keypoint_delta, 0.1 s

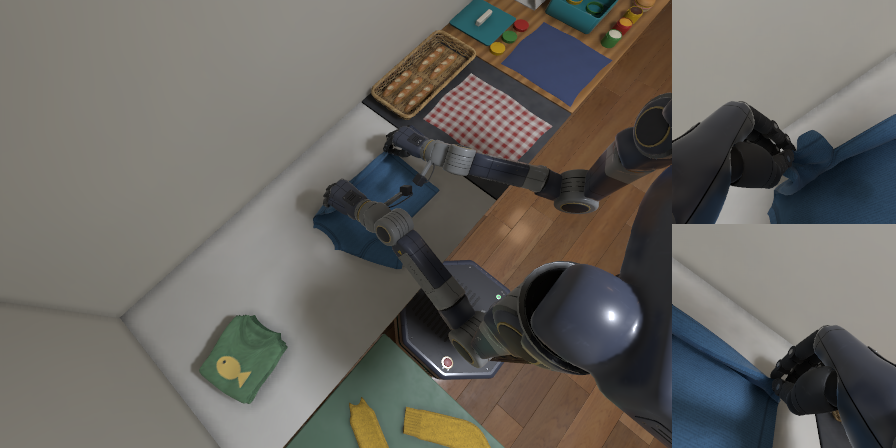R 133 889 573, -32 90 30, -65 -44 62, 0, tips 17 46 122, 23 56 127, 3 52 124, -12 48 122, -27 50 110. L -26 850 401, -31 90 30, 66 43 -62, 0, tips 18 -52 120, 21 -60 127, 4 -48 122, -12 -49 122, -28 -51 109. Base. Camera 930, -4 94 35, 100 4 0

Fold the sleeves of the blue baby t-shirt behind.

R505505495495497504495496504t503530483i496475488m501492496r500501500l500501500 L512513487494497506495496505t502477485i498526489m501502498r500500500l500500500 B500500500
